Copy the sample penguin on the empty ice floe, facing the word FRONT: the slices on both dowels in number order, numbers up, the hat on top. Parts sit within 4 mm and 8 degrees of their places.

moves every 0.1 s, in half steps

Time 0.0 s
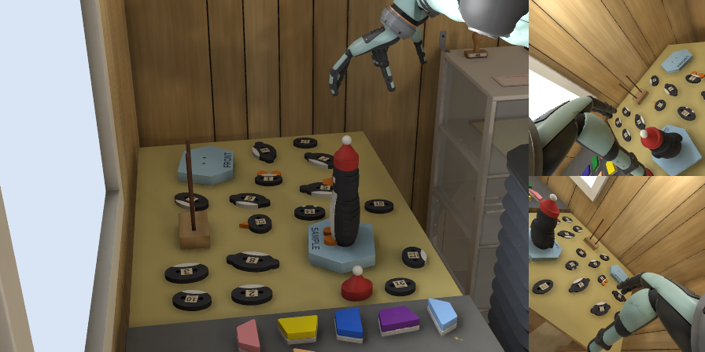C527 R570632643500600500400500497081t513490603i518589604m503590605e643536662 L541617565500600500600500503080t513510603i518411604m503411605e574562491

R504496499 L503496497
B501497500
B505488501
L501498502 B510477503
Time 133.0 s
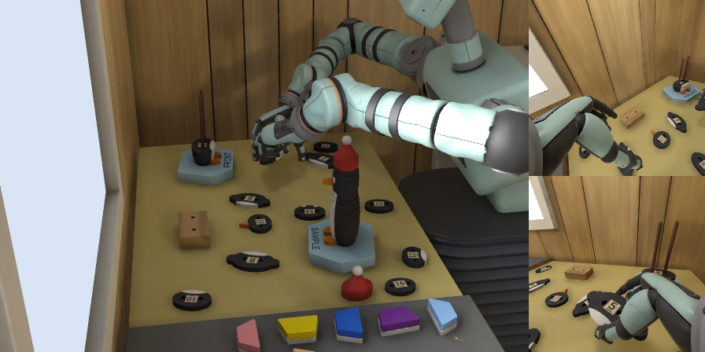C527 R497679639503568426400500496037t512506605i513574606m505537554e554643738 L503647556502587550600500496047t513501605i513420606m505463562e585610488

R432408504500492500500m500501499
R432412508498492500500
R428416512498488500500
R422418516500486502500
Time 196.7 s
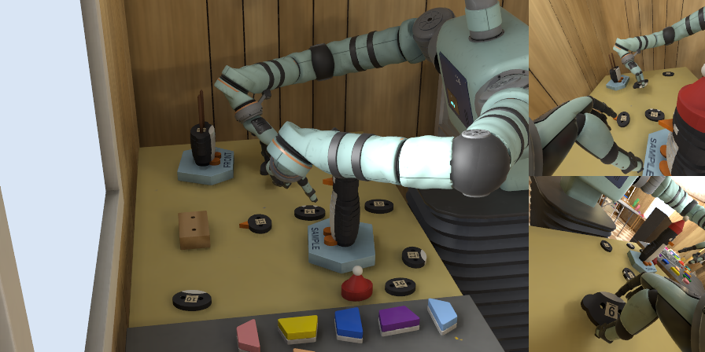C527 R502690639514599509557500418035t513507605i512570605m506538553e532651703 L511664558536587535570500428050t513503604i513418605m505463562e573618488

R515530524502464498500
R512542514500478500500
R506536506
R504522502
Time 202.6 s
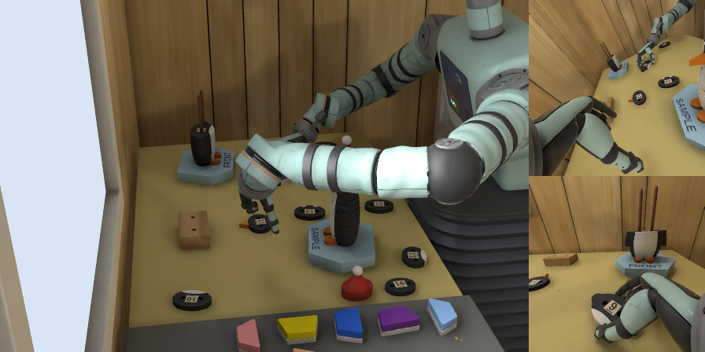C527 R503699642490567426401500514036t513506605i513573606m506536562e577674730 L492674545516598511554501416050t513503604i513418605m505463562e565623493

Rt500509500i500491500m500500497 L423542440473528541500
Rt500510500i500490500 L423542440475528543500e465534525
Rt500510499i501490499m500500497 L423544438479526544500e467538527
Rm500500497 L425544440481526544500
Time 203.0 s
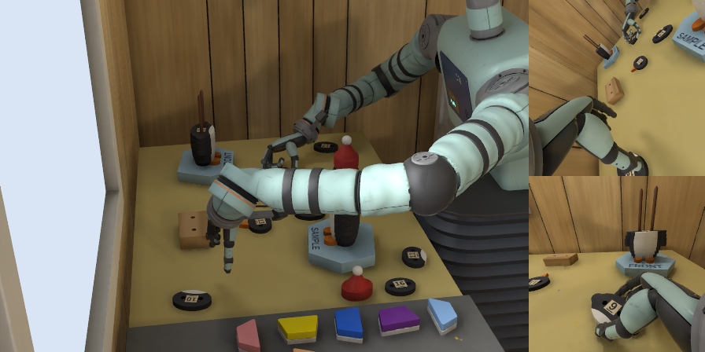C527 R503699642490567427401500514033t513508605i513571606m506537558e577674730 L474684531486599496535501406050t513503604i513418605m505463562e558631498

Rt500510499i501489499 L437546449483522538500
R502494500m500500497 L451548461487516530500
R500474502 L473540475494510520500
R496450502 L490528490
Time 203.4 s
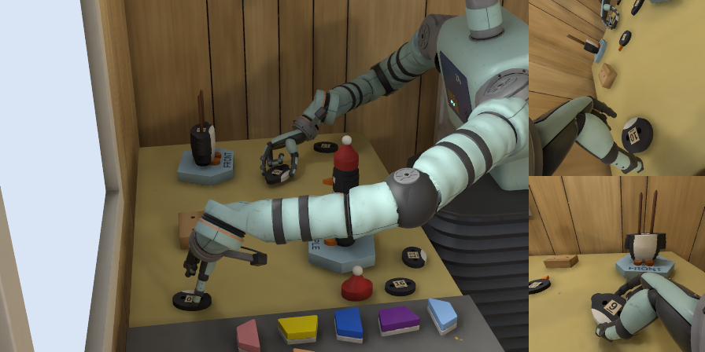C527 R503696643490567427401500514033t513508605i513571605m506537555e577673730 L464694524468594493524500403050t513503604i513418605m505463562e553640504

R484422504500496500500m500500498 L500512498498500504500
R470402509500490500500
R454396513500488500500 L502498500
R444396515500486500500m500501499
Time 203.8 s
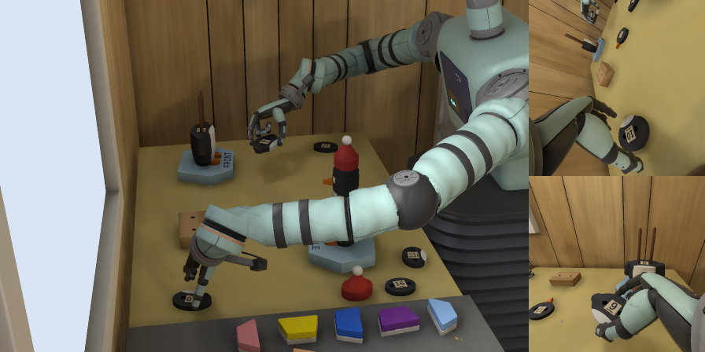C527 R495676645495567426400501507033t513508605i513571605m506537554e566658735 L464695524467594492524500403050t513503604i513418605m505463562e553641505

R438396517498484500500
R432400518498482500500
R426406520500482500500e448452479
R420412520500480502500
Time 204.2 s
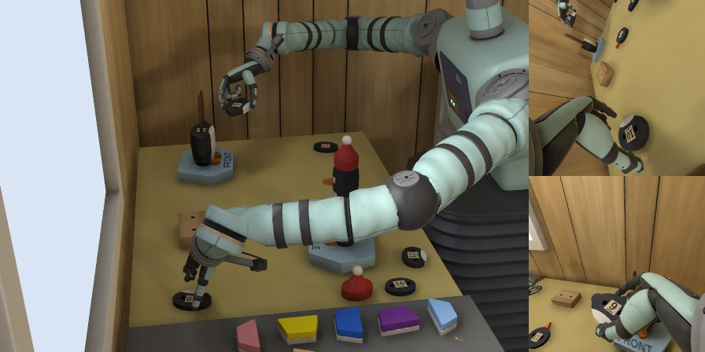C527 R479655649505567426400501494034t513508605i513571605m506538553e555642734 L464695523467594492524500403050t513503604i513418605m505463562e553641505

R414422520500478502500
R409434522500476500500
R411454522498478500500
R418472520498480502500
